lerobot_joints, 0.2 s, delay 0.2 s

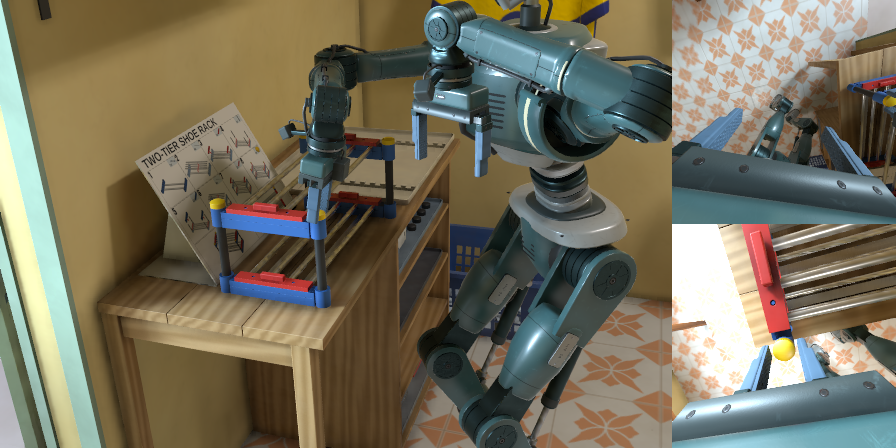R joints 91 -1 -87 77 81 -96 -68, 472 64 201, 14 -10 -98, -58 -82 0, 36. L joints 145 70 -113 126 -57 103 -95, 300 279 353, -1 0 -100, 48 -88 0, 110. Torso joints 380. Base. Camera 738 1361 784, -20 -88 -42, -97 25 -5
{"right_j1.pos": 91.1, "right_j2.pos": -0.8, "right_j3.pos": -87.5, "right_j4.pos": 77.0, "right_j5.pos": 81.2, "right_j6.pos": -96.3, "right_j7.pos": -67.5, "right_grip.pos": 33, "left_j1.pos": 145.4, "left_j2.pos": 69.6, "left_j3.pos": -113.0, "left_j4.pos": 126.5, "left_j5.pos": -57.3, "left_j6.pos": 102.9, "left_j7.pos": -94.7, "left_grip.pos": 100, "t1.pos": 380.0, "forward.pos": 0.0, "left.pos": 0.0, "turn_left.pos": 0.0}

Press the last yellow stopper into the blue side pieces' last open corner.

{"right_j1.pos": 93.8, "right_j2.pos": -0.7, "right_j3.pos": -87.8, "right_j4.pos": 77.0, "right_j5.pos": 83.8, "right_j6.pos": -96.6, "right_j7.pos": -67.6, "right_grip.pos": 69, "left_j1.pos": 145.5, "left_j2.pos": 69.5, "left_j3.pos": -112.9, "left_j4.pos": 126.3, "left_j5.pos": -57.1, "left_j6.pos": 103.1, "left_j7.pos": -94.7, "left_grip.pos": 100, "t1.pos": 378.1, "forward.pos": 0.0, "left.pos": 0.1, "turn_left.pos": 0.0}
